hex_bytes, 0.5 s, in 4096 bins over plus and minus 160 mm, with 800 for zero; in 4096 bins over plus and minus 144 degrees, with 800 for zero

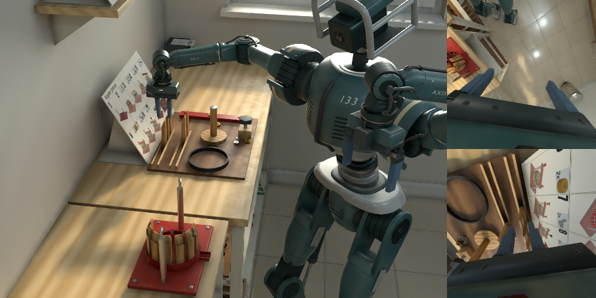R -204 1009 1893, 1 100 0, -99 1 16, 28. L 310 678 1023, 0 100 0, 59 0 -81, 110. Base. Camera 1158, 1 52 85, 100 -1 0

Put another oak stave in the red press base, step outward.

7FC8078877F1805801BEE800800800800800800000800800800
